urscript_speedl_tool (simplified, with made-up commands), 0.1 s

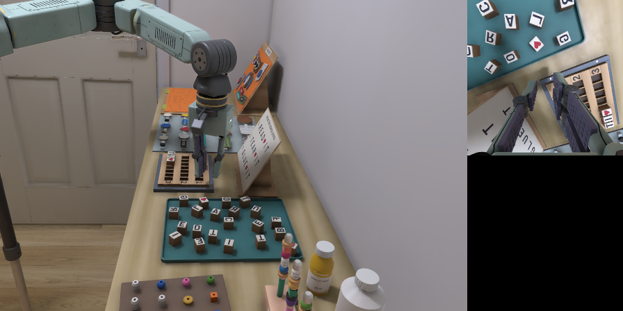R -29 424 790, -1 100 1, -95 -1 30, 24. Base. Camera 493, 3 44 90, 100 -6 0

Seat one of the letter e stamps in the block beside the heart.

speedl(in_tool([0.146, -0.210, 0.007, -0.01, -0.03, 0.51]), a=5)
rq_move(204)
set_base([0.000, 0.000, 0.00])
